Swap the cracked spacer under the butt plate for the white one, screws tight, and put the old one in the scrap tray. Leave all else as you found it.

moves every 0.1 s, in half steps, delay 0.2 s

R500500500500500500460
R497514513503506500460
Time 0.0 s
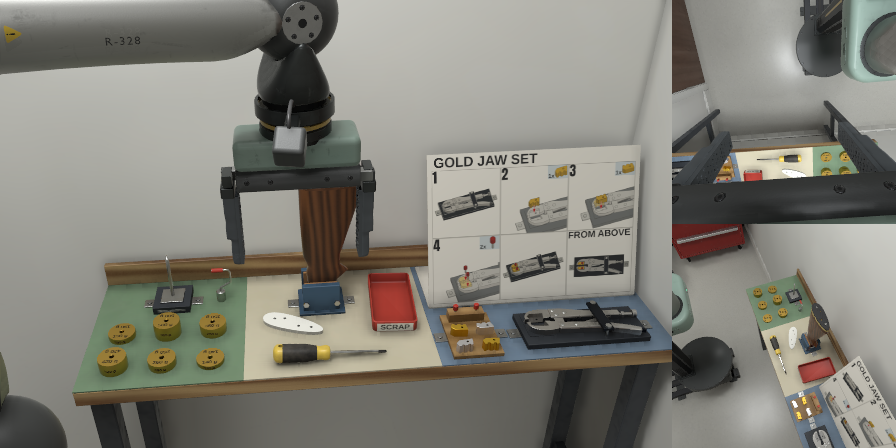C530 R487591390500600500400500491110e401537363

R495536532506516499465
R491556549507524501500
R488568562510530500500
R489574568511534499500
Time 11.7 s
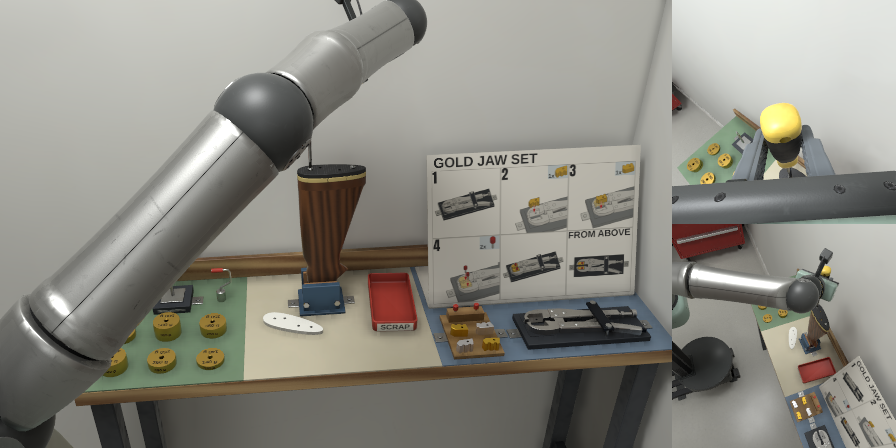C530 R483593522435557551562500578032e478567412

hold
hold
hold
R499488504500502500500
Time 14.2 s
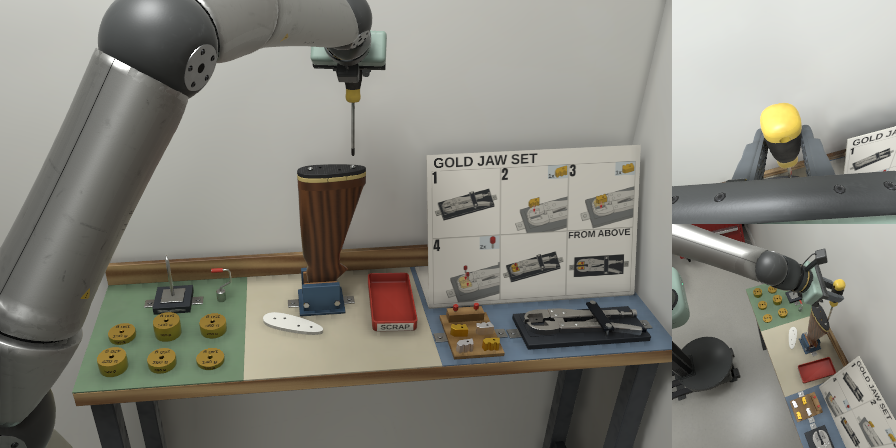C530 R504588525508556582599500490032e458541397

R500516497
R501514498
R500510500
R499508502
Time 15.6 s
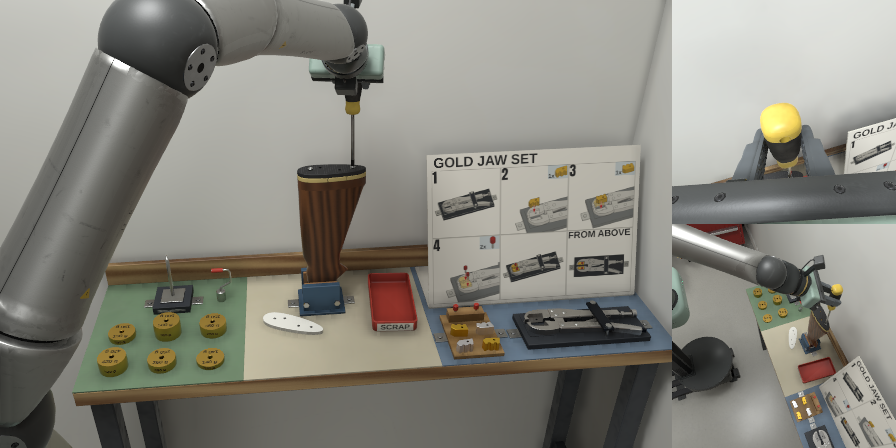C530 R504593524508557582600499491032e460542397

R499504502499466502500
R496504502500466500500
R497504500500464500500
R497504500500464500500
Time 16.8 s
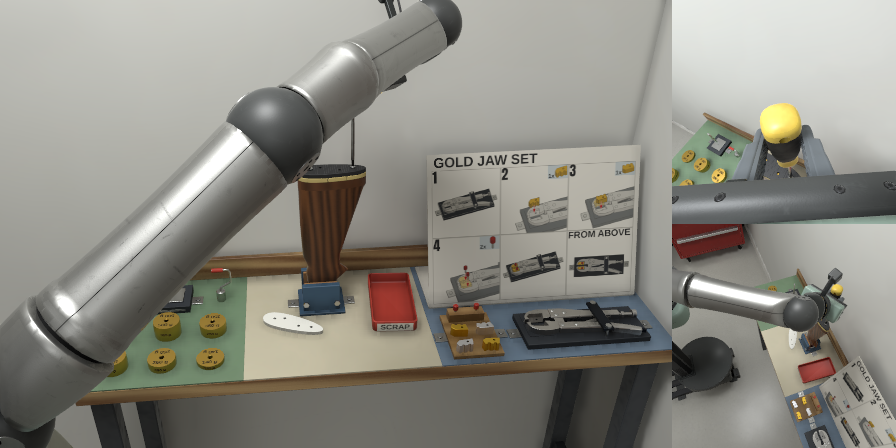C530 R502593524448558563577500563032e481572414

hold
hold
hold
R499488504500502500500
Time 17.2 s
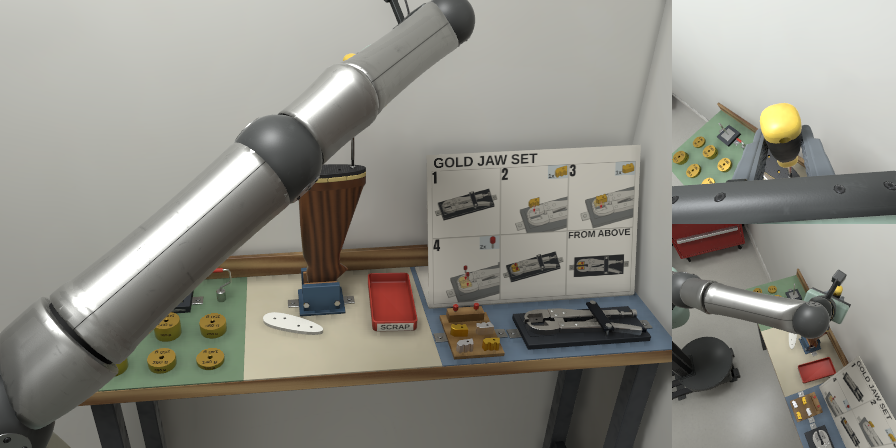C530 R502593523443558559572500570032e480579421

R495472496498504499500
R483470458492498491500
R469482414483488483500e499402412
R463492393479482478500e486404412
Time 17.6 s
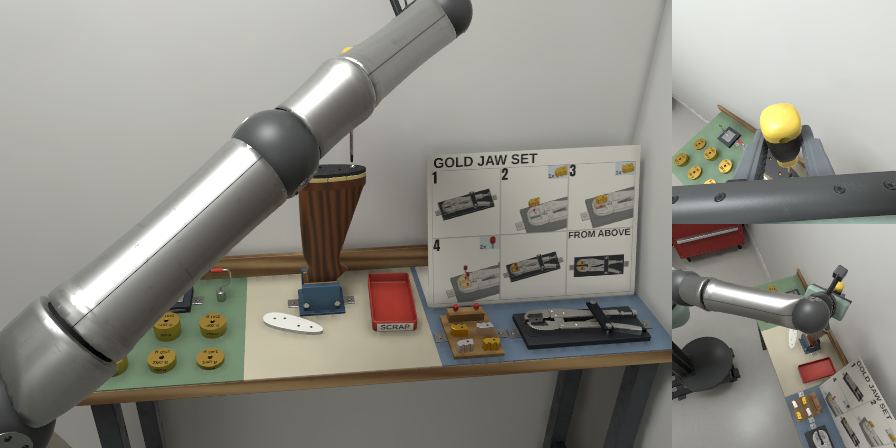C530 R500589518445563555571500570032e479573416

R461498395478480477500e470414425
R461516399476478473500e459424439
R463538406474474469500e455434451
R469566427475474467500e460452470
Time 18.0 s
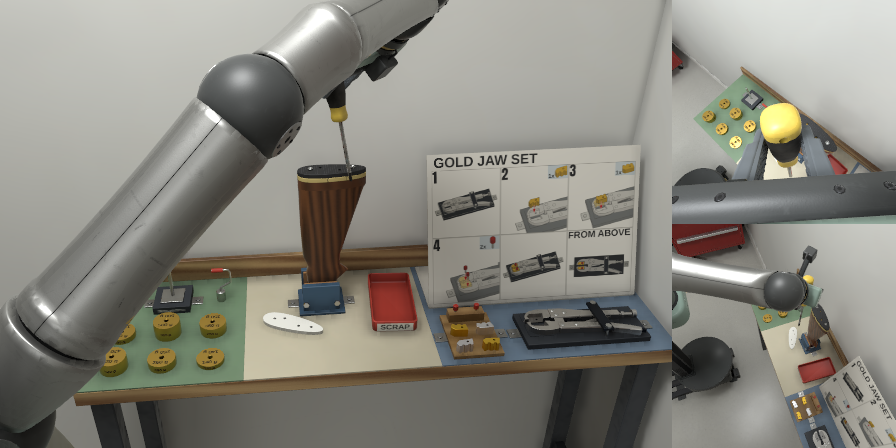C530 R492589497451578539561499579032e474553398

R477588448478476467500e468470489
R485602470481478469500e478486505
R490604484483480471500e485494516
R492606491485480470500e487498520
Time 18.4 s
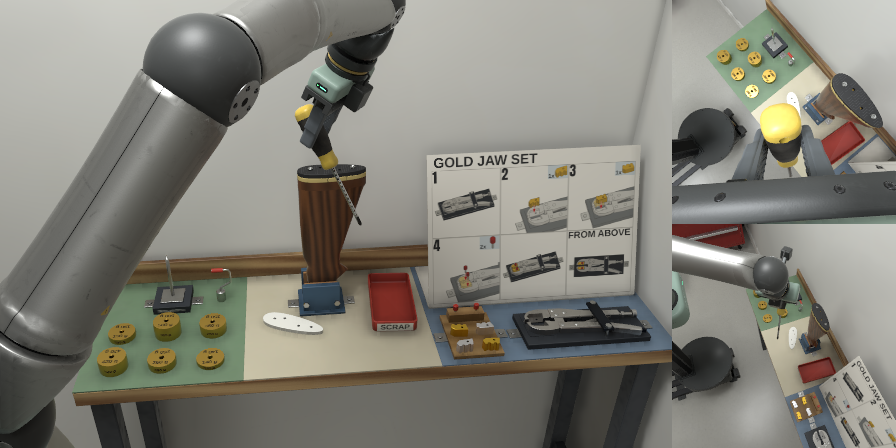C530 R487608485467593517546500589032e467545394

R492606491488482470500e488500521
R493604489490482471500
R493604489490482471500
R491604492491482470500
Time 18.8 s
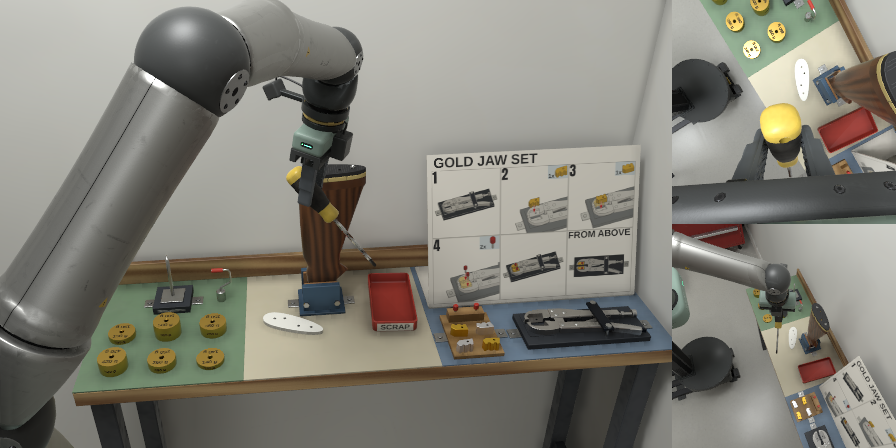C530 R485631483487599504532500595032e464546399

R491602492492482468500e486510537
R493600492494482469500
R493602492494480469500
R492602494495480468500
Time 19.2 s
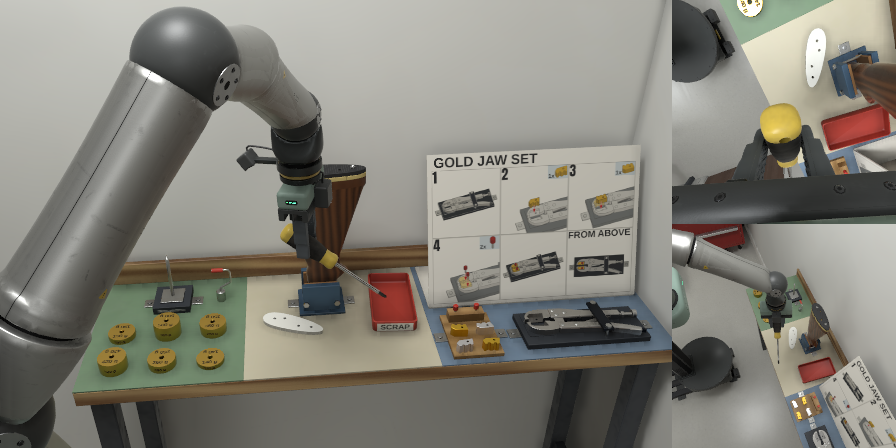C530 R484654481510600498519500598032e461548407

R491600495497482469500e469526565
R491600495498482468500e464534571
R493600497498482468500
R491600498501482467500
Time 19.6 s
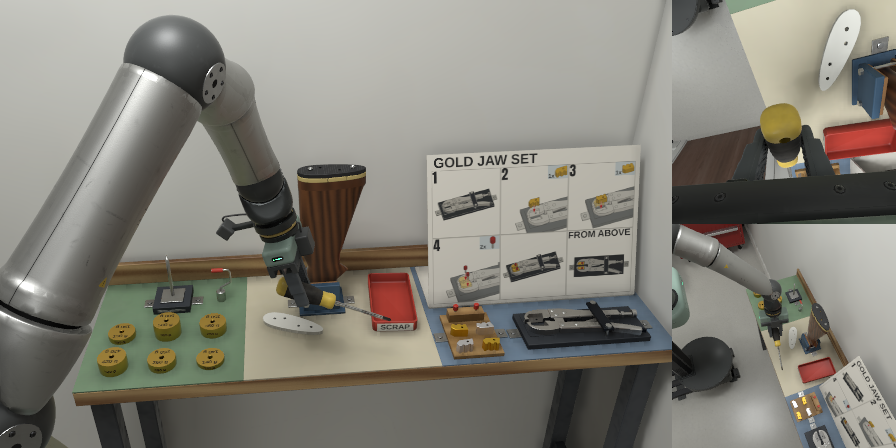C530 R482677480533594498504500600032e454554421

R493596497501484470500
R494584498502490481500e453560568
R498566499502496491500e482552545
R503542500e496534525
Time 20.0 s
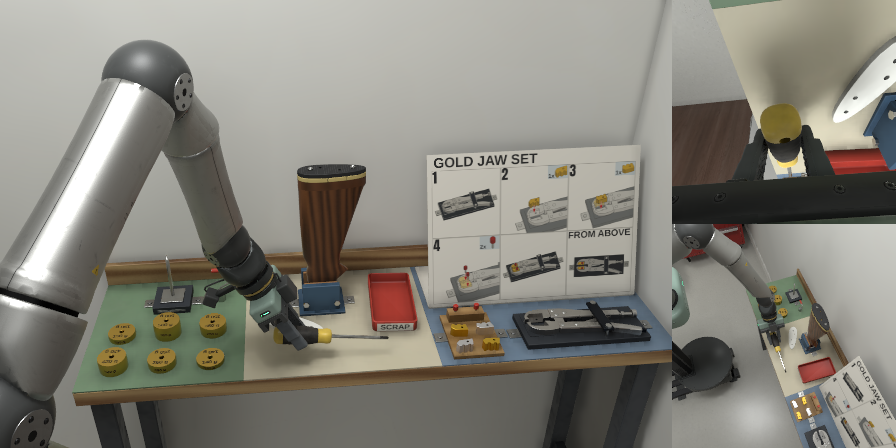C530 R480698479551586504492500600032e442566439

R500522500e497518513
R500508500e499508504
Re502504501
R500502500500500500500
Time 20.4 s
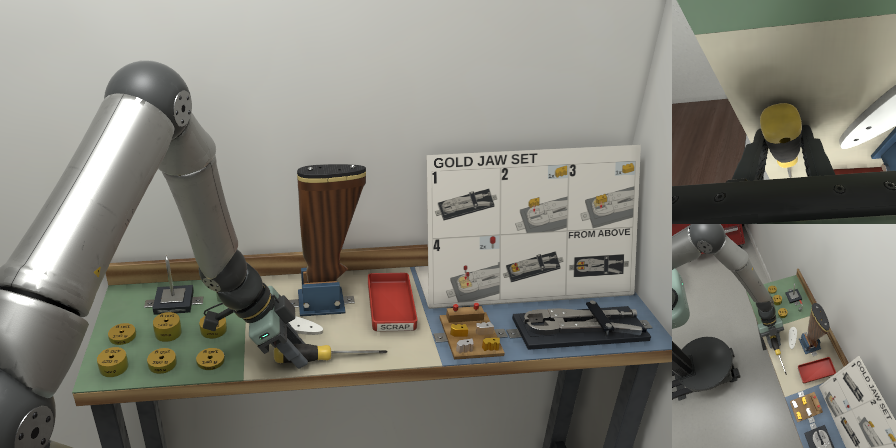C530 R480704479552585505492500600032e440571442

hold
hold
R500502500499500502510
R500502500499500502508
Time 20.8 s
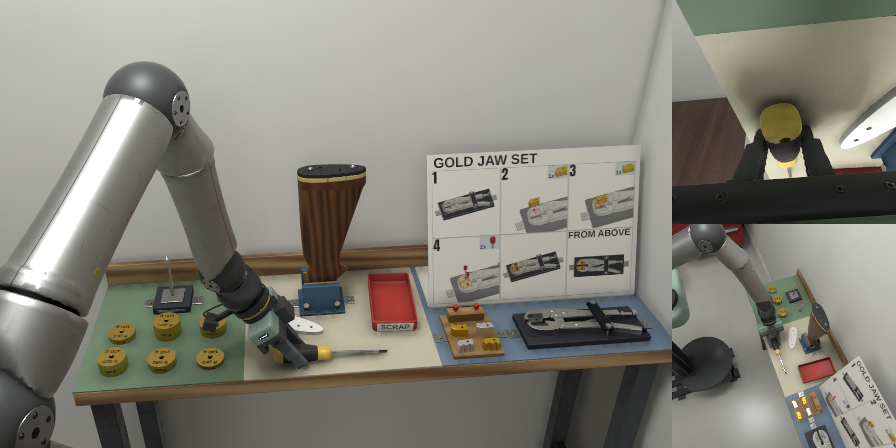C530 R480704479553585505491500600032e440571442

hold
hold
R503496500
R503470500
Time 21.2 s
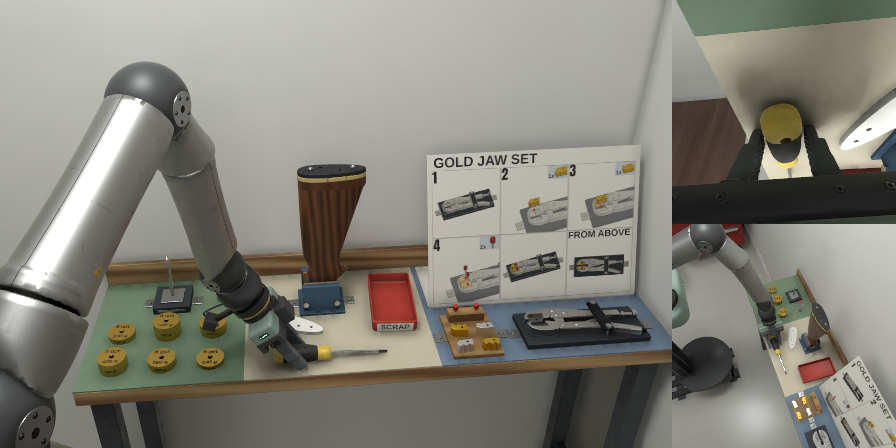C530 R480704479552585504491500600040e440571442

R502440501502504501500
R502424501501516506500
R502420501500528510500e530450450
R504414501500532513500e533454447
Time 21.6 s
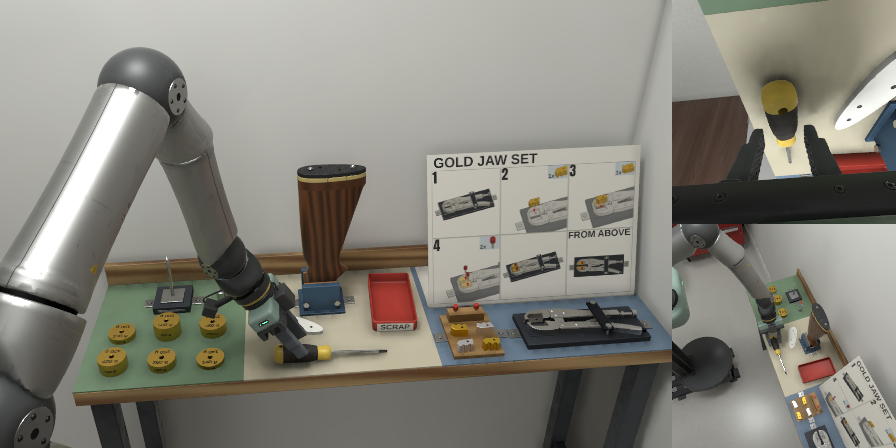C530 R481693479551586502496500600040e441563436

R503414503500534513500e524460450
R502416504502534514500e518466455
R502416504503534512500e514468457
R503414503504534511500
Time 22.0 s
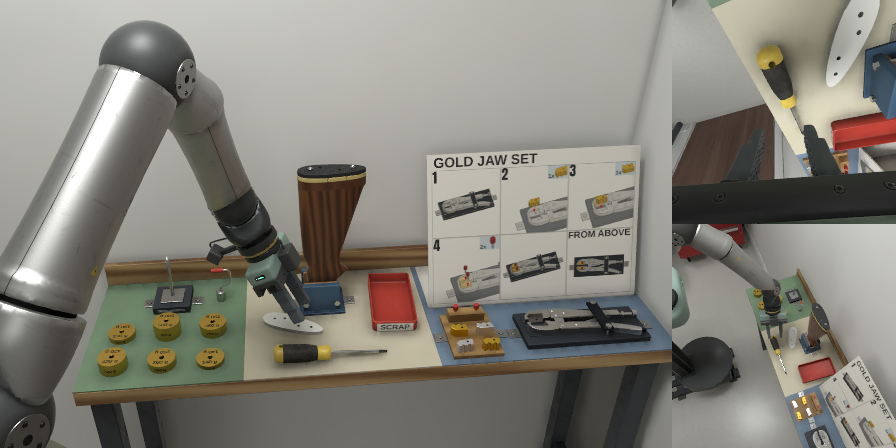C530 R481674480541591491522500598040e447554425

R503414505504534511500
R503414505506532512500
R503416505506532512500
R503416505505534509500
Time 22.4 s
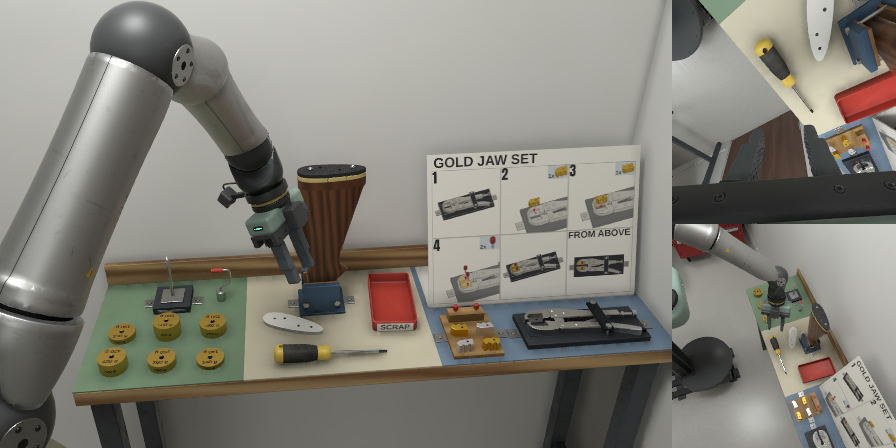C530 R482655481530594485546499589040e448547417

R504416508505534509500e503486477
R503418512507534511500
R505428517508534509480
R502438530509532508500
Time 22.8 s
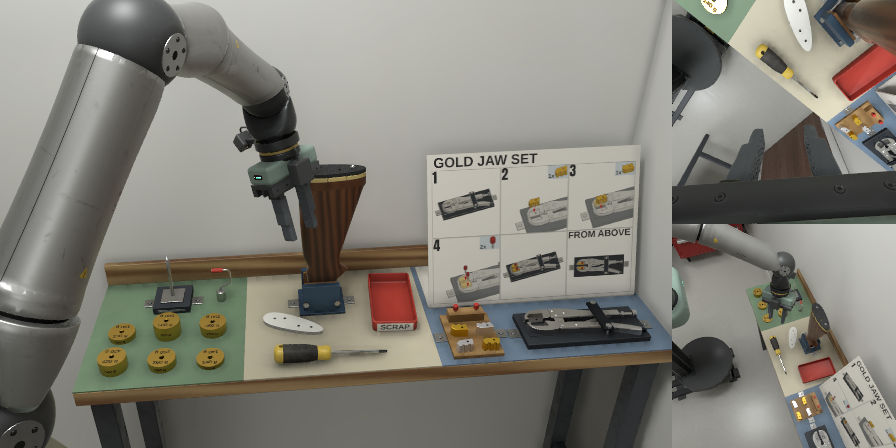C530 R483634483517597484569500572040e448544412

R503450538509532508500
R506464551509534508500
R505476561511534506500
R505486573511532506500
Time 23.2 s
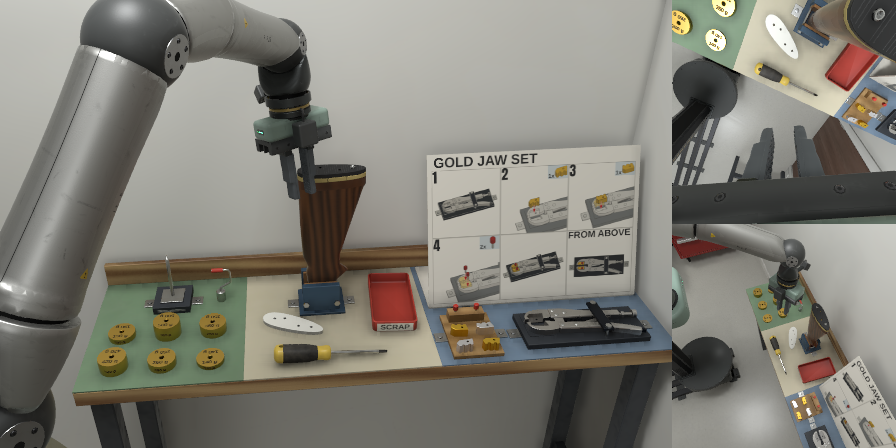C530 R483625491509599487584500555020e449546415

R506496582512532504500
R508502589512534504500e518564558
R505504586512532504500e515570558
R506504572510526503500e507564552
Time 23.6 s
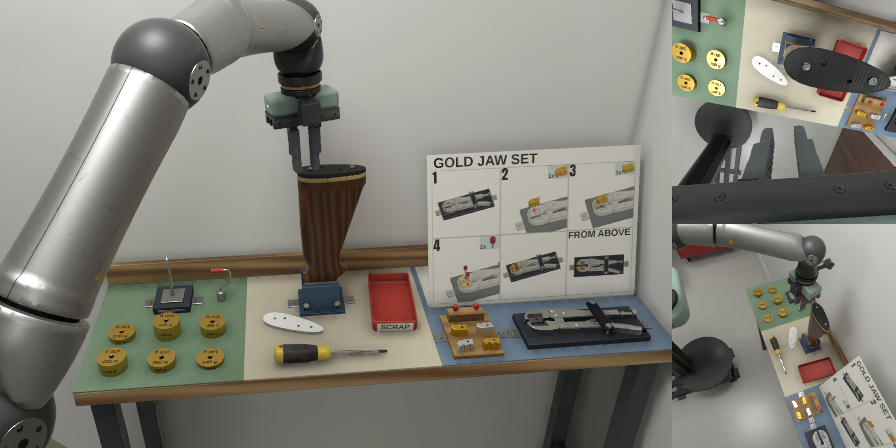C530 R484623508502600494595500532020e452558427

R503504554507520501500e501552540
R502502530506510499500e501530521
hold
hold
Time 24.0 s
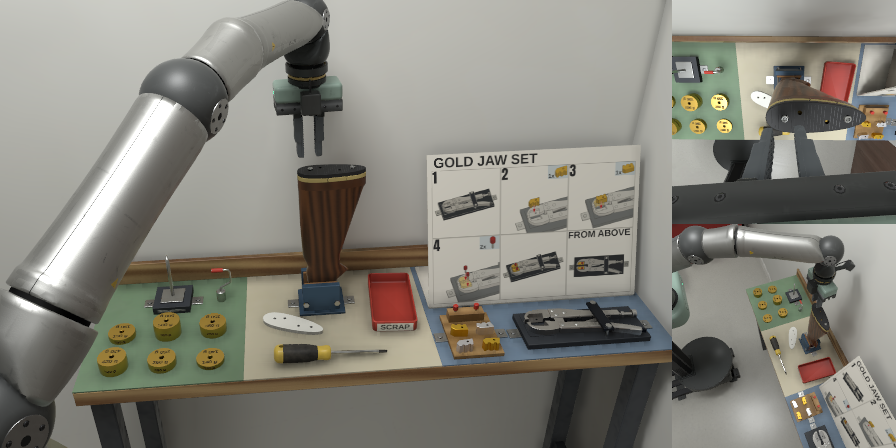C530 R485624520500600500599500517020e453569436

hold
R502518501
R502534501
R502534501
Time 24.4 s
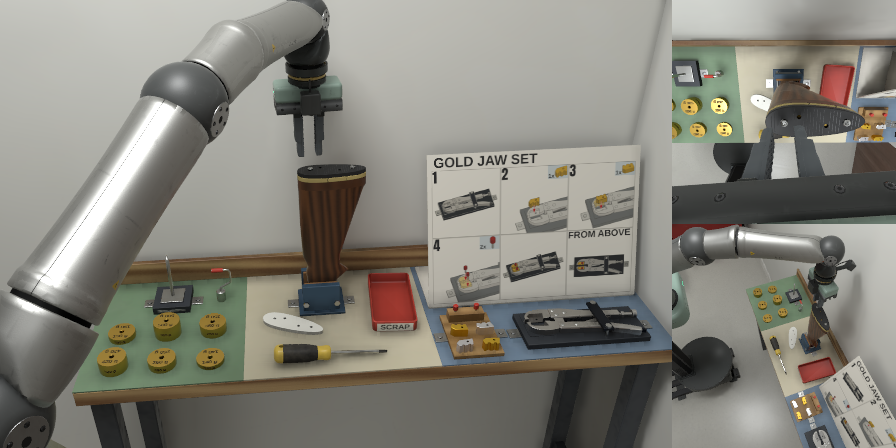C530 R485625520500600500598500517020e453569436

R500524500
R500514500
R500508500500500500480
hold
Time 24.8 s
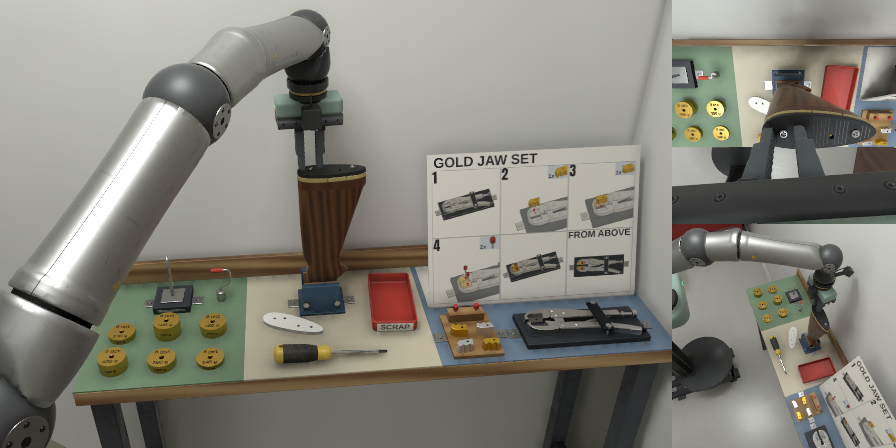C530 R485631520500600500598500517020e453569436

R500502500500490500500
R500500500500450500500
R500500500500408500500
R500500500500388500500
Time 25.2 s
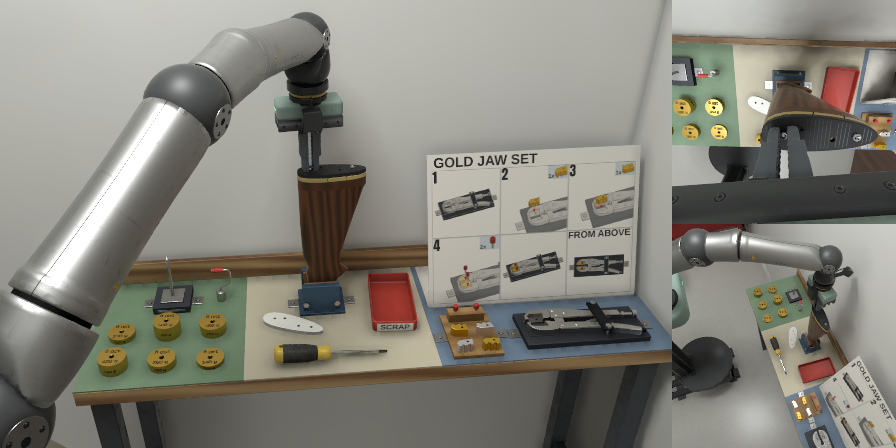C530 R485631520500600500594500533007e454570435

R501500498500384500500
R501500498500382500500e518506494
R500500500500382500500
R501500498500384500500
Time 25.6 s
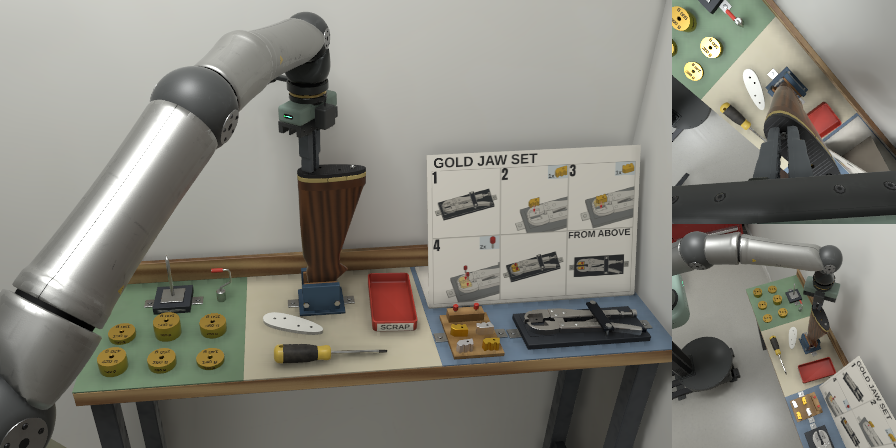C530 R485631520500600500535500594007e457571434

R501500498500384500500
R501500498500382500500e518506494
R501500498498384499500
R501500498498384499500
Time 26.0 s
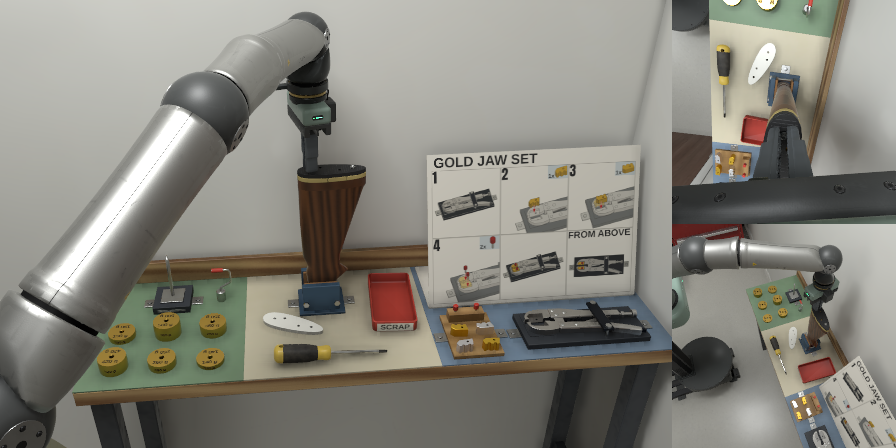C530 R485631521500600500449500586007e460572433

R501500498500384500500
R501500498500382500500
R501500498498382499500e515512497
R501500498498382499500
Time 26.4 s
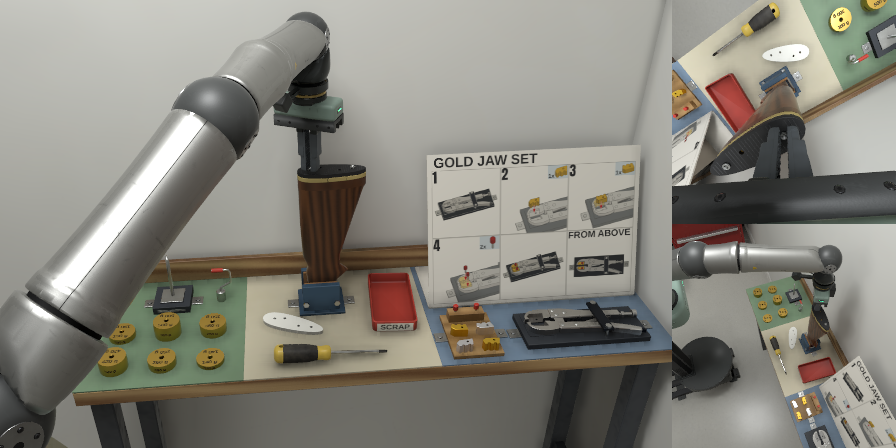C530 R485631520500600501400500503007e462573432

R501500498498384499500
R501500498498384499500
R501500498500384500500
R501500498500382500500e517514498
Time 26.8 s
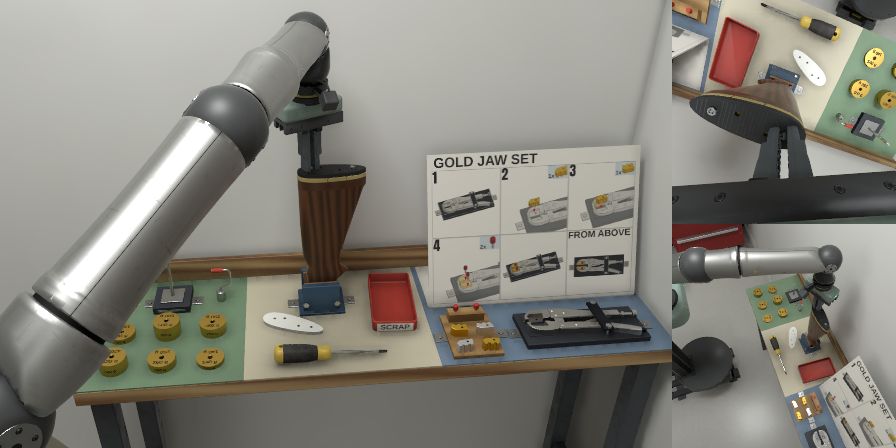C530 R485631521500600500427500432007e465575432

R501500498498384499500
R501500498498384499500
R501500498500382500500
R501500498500382500500
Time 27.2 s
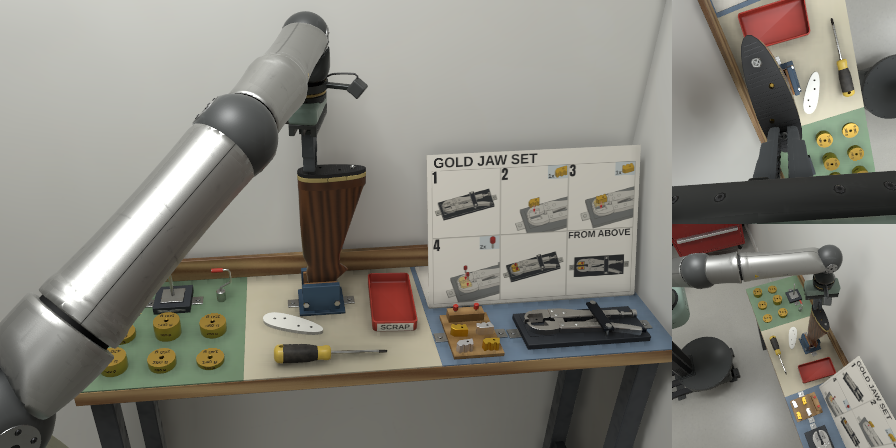C530 R485631521501600500507500400007e467578432

R501500498500392500510
R501500498500434500508
hold
R499502502500498500500
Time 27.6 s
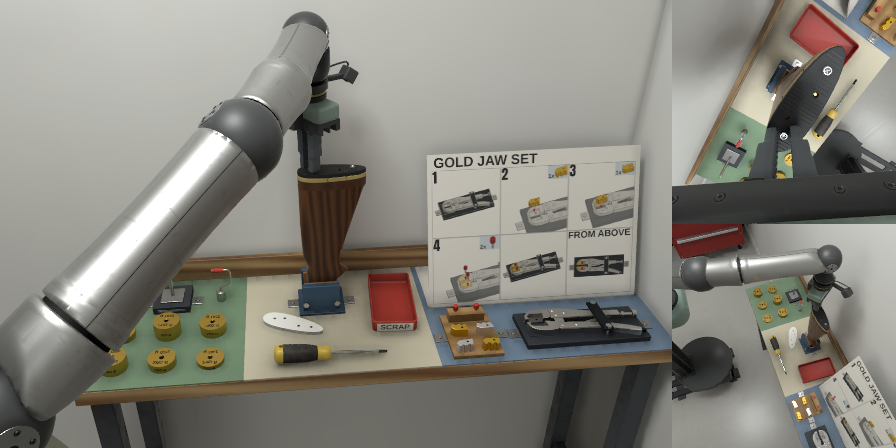C530 R485631520500600500572500431015e469579431

hold
hold
hold
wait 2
R500500500500548500500e500502503
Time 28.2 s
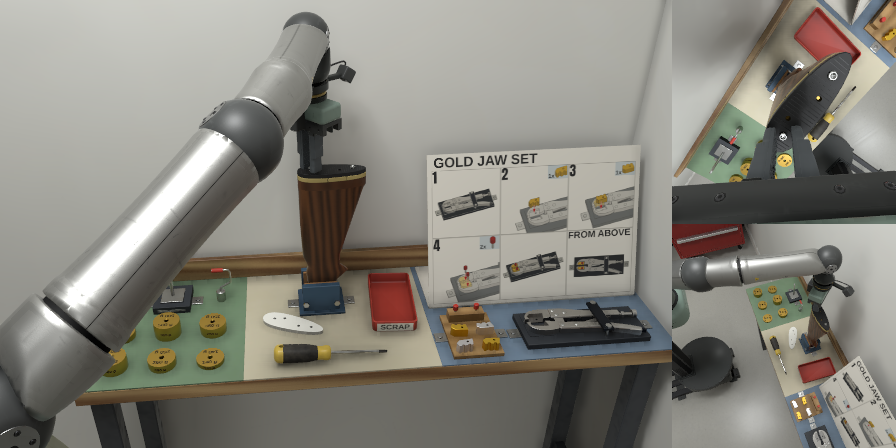C530 R485631520500600500573500431015e469579431

R498500499500596500500
R498500499500614500500
R500498500500618500500
R500500503500618500500
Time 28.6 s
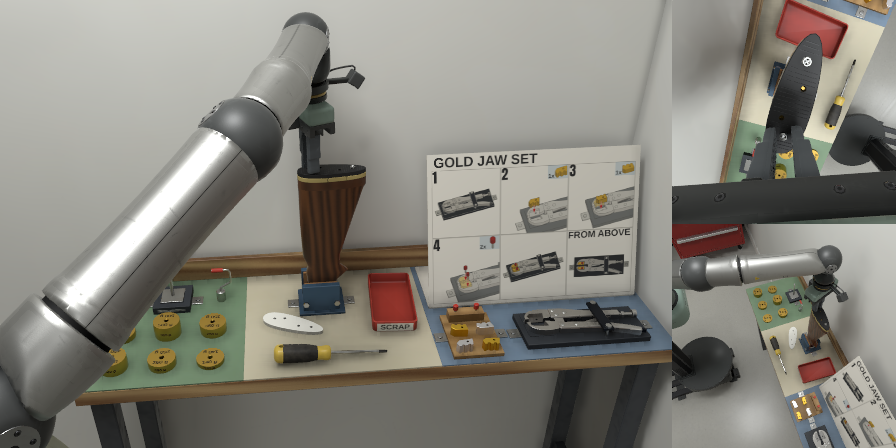C530 R485631520500600500523500403015e468578431

R499500502500616500500e493494502
R500500500500616500500
R501500498500618500500
R500500500500618500500
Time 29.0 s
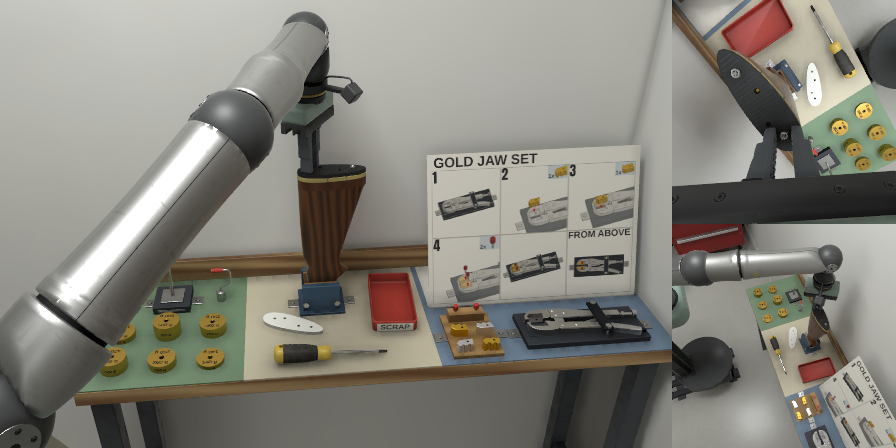C530 R485631520500600500439500421015e466576432

R498500499500618500500
R500500500500616500500e492494501
R500500500500616500500
R500500500500618500500
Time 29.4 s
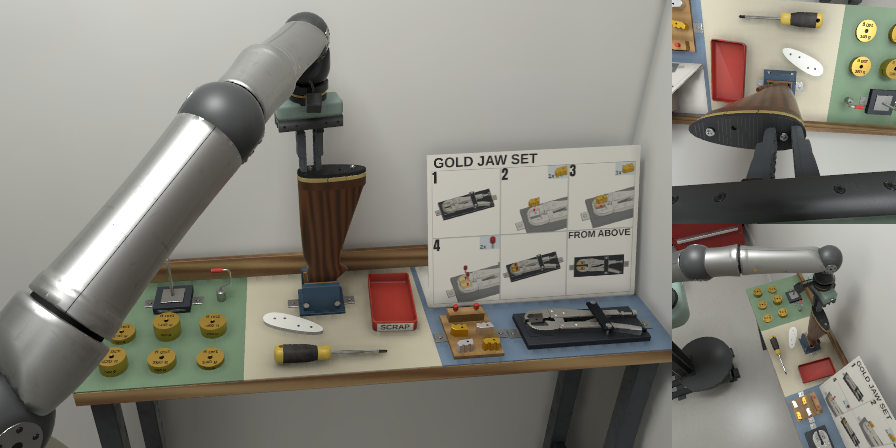C530 R485631520500600500400500498015e463574433

R500500500500618500500
R500500500500616500500e490496500
R500500500500616500500
R500500500501618498500
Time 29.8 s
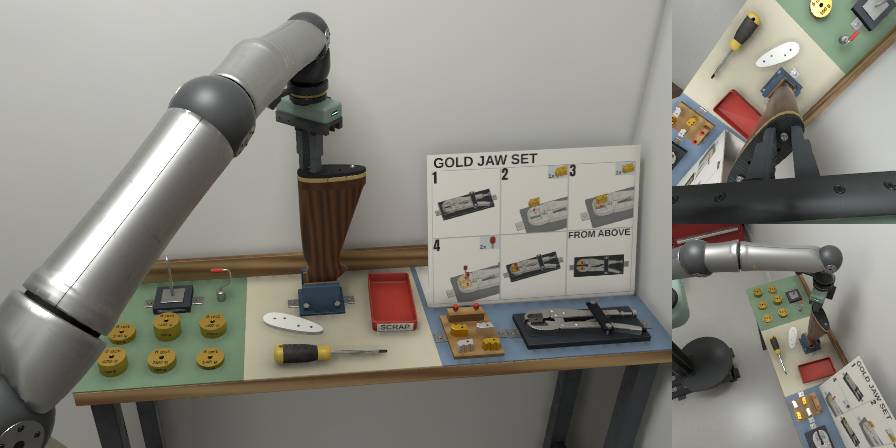C530 R485631520500600500436500577015e460572433

R500500500501618498500
R500500500500616500500
R502500501500618500500e492498504
R500500500500618500500
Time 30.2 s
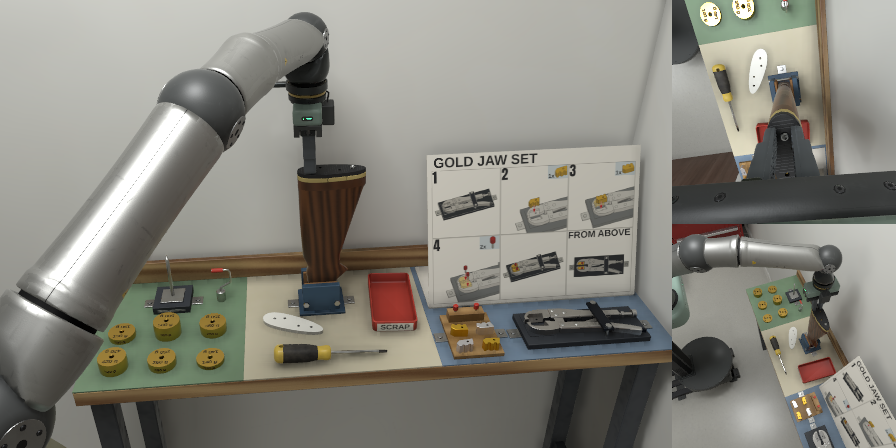C530 R485631520500600500520500598015e457571434

R500502500500616500500
R499500502501616498500
R499500502501610498485
R501500498500566500500
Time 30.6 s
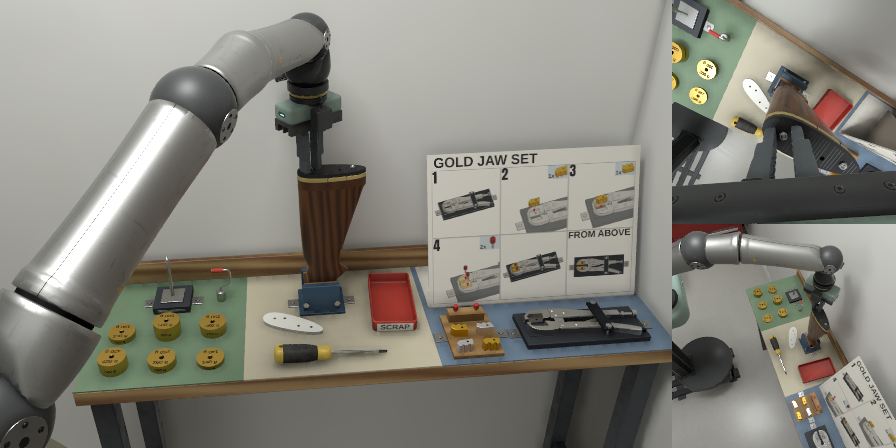C530 R485631521500600500589500546015e454570436

R500500500500512500500
R500500500500454500500
R500500500500408500500e518504491
R500500500500388500500
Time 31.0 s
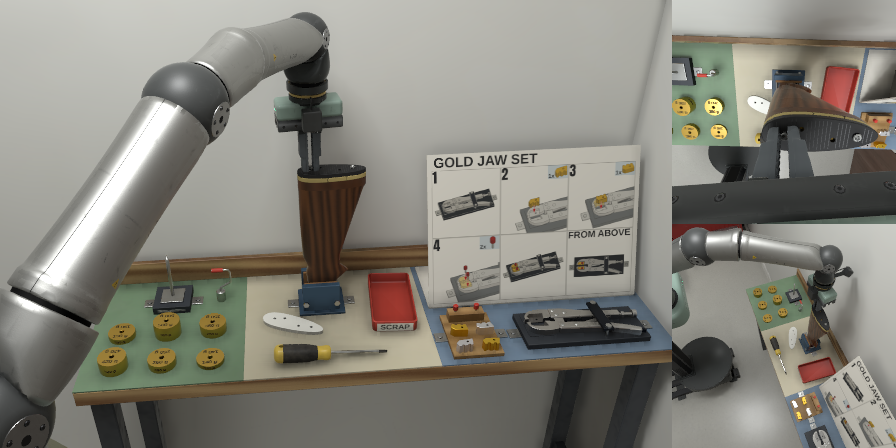C530 R485631520500600500594500533008e453569436

R500500500499382502500
R500500500499382502500
R500500500500384500500
R500500500500384500500
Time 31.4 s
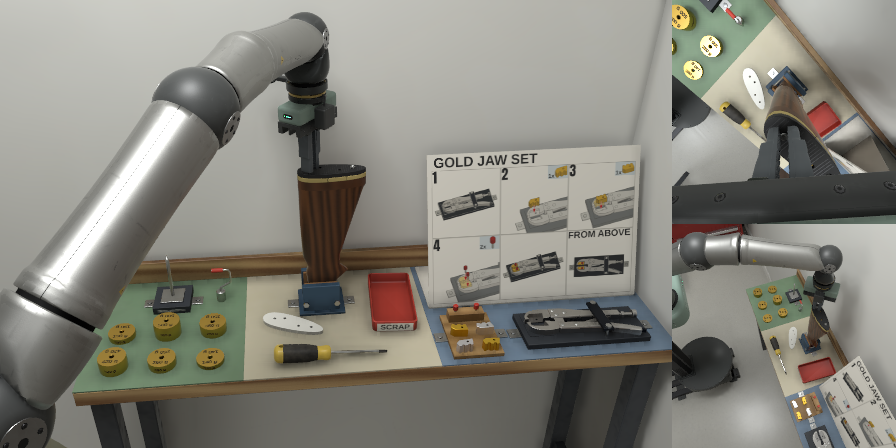C530 R485631520501600500535500594008e457571435

R500500500499382502500e517512495
R500500500499382502500
R500500500500384500500
R500500500500384500500
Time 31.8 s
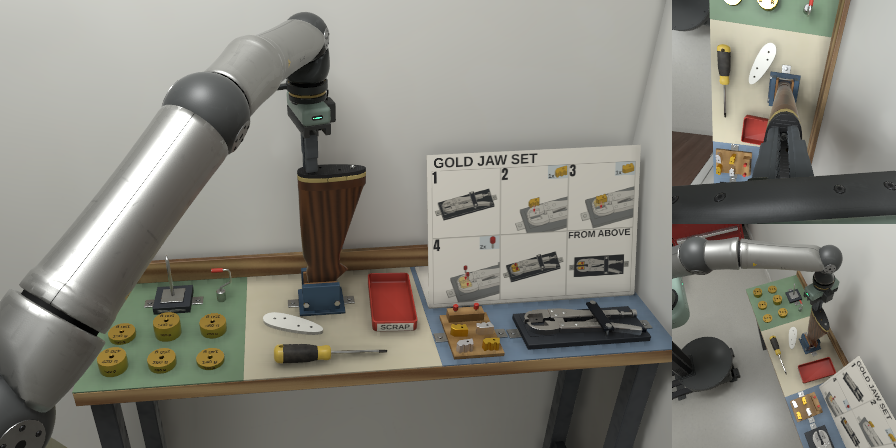C530 R485631520500600500449500586008e460572434

R500500500500382500500
R500500500500382500500e517512495
R500500500500384500500
R500500500500384500500
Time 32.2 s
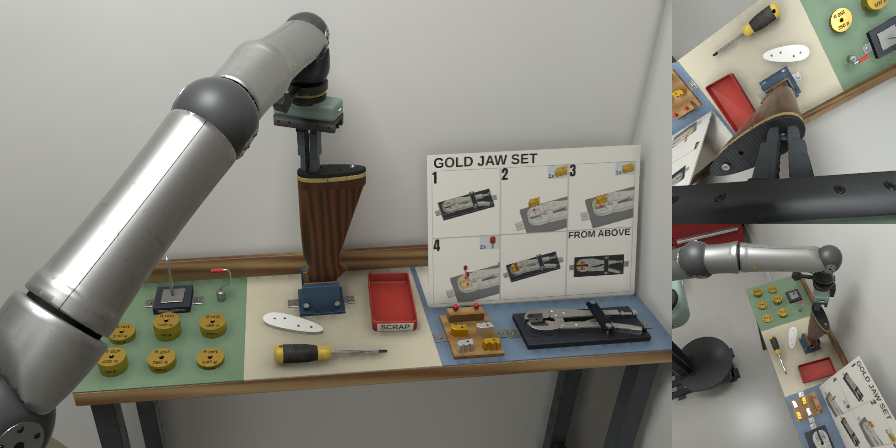C530 R485631520500600500401500514008e463574432

R500500500498382499500
R500500500498382499500
R500500500500384500500e514510498
R500500500499384502500
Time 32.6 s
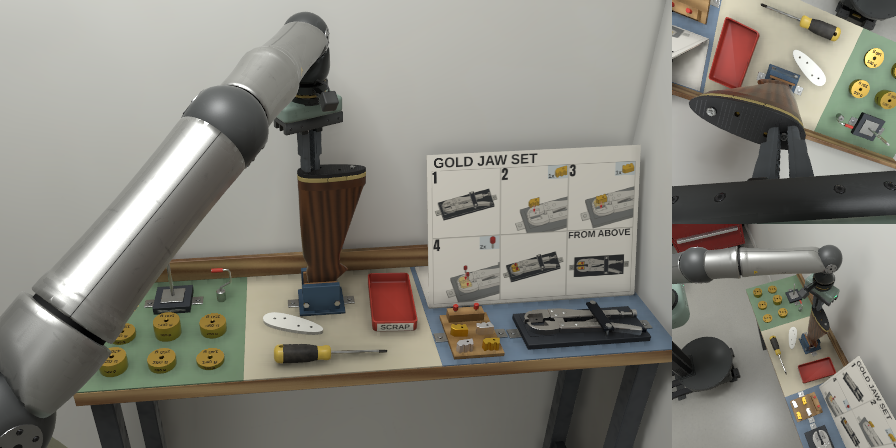C530 R485631520501600500427500431008e465575432

R500500500499382502500
R500500500500382500500
R500500500500384500500e511510496
R500500500500384500500
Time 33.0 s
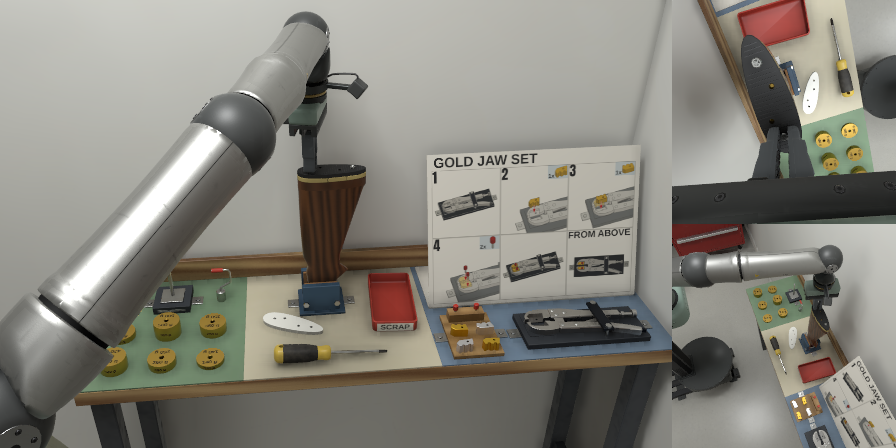C530 R485631520500600500508500400008e467577432

R500500500500392500510
R500500500500432500507
hold
hold
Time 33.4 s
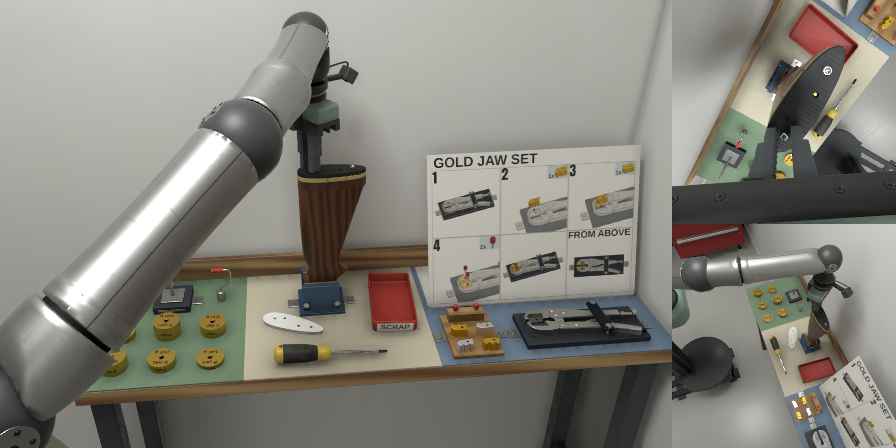C530 R485631520500600500572500431016e468579432

hold
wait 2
R500500500500550500500
R498500499500598500500e498496499
R498500499500614500500
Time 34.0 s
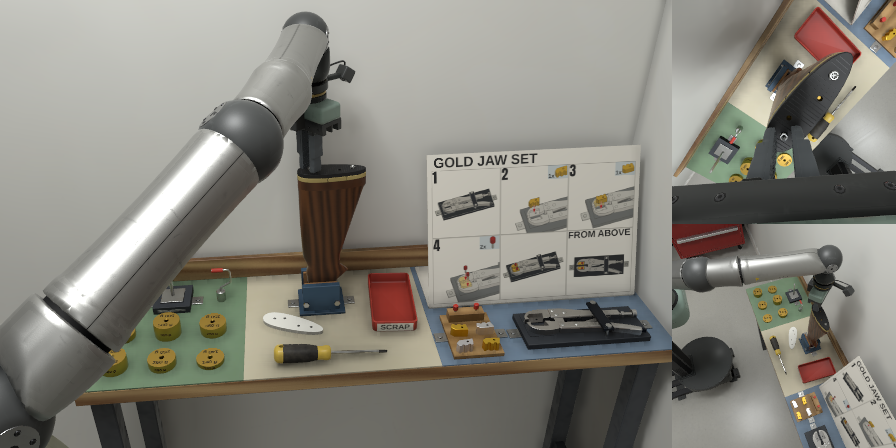C530 R485631520500600500569500428015e468579432

R501502498500616500500
R500500500500618500500
R499498502500618500500
R500498500500618500500
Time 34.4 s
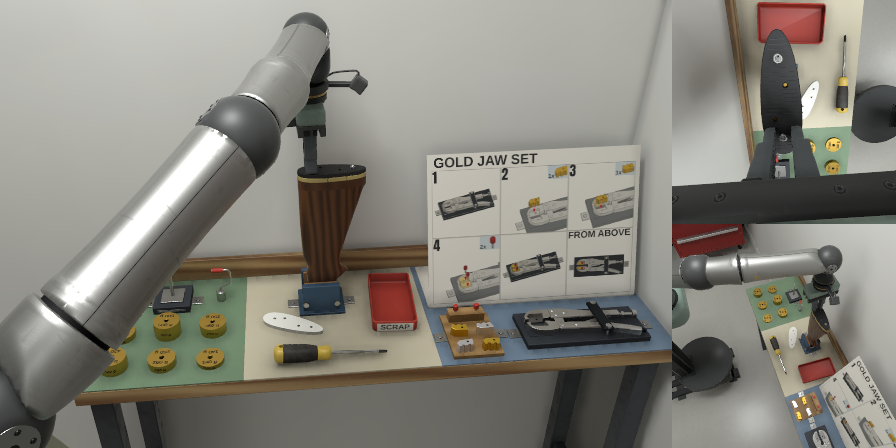C530 R485631520500600500490500401015e467577432

R500500500500616500500e494496501
R500500500500616500500
R500502500500616500500
R498500499500618500500
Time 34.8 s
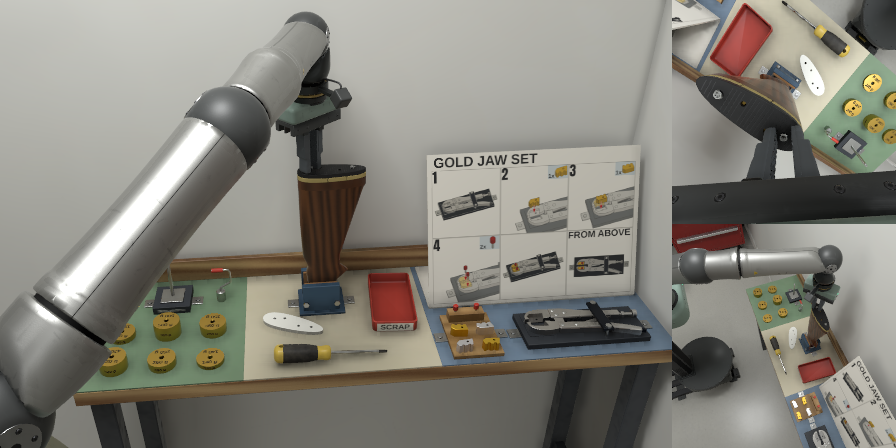C530 R485631520500600500416500446015e465575432

R500500500500618500500
R500500500500618500500
R500500500500616500500e492494501
R500500500500616500500
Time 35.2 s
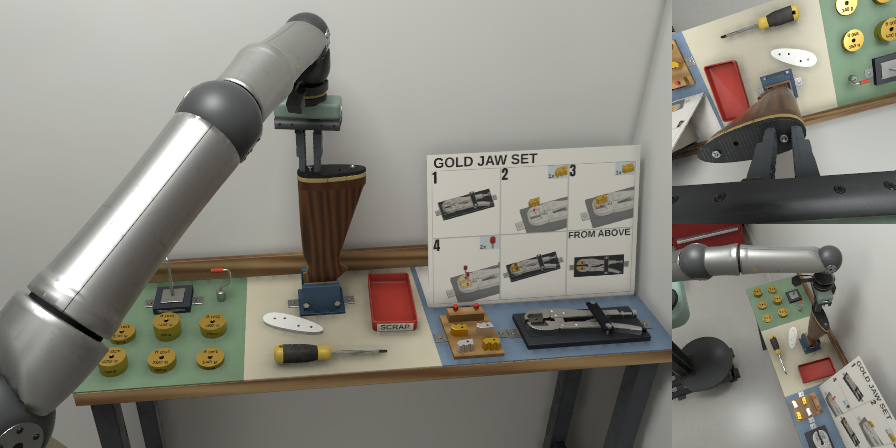C530 R485631520500600500405500532015e461573433

R500500500500618500500
R499500502501618498500
R501500498501618498500e492492504
R500500500500616500500
